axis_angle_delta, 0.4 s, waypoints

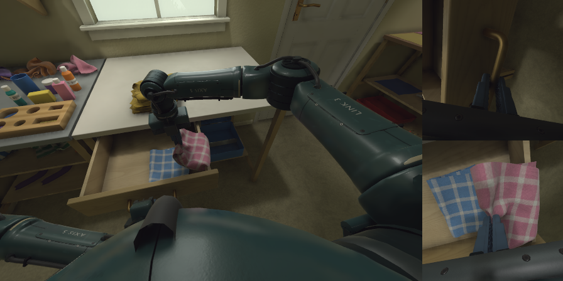R 486 3 811, 0 -10 -99, -1 -99 10, 3. L 323 112 717, 71 0 -71, -71 0 -71, 12. Base. Head -14 48. Camera 106 -19 1226, 64 -16 -75, -24 -97 0

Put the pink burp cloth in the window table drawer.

right position: 0.1 3.3 -3.0; rotation: -0.87 -0.29 0.39 1.3; gripper: 0.0
left position: -0.4 0.0 0.2; rotation: -0.46 0.79 0.40 0.2; gripper: 0.0
base: 0.0 0.0 0.0
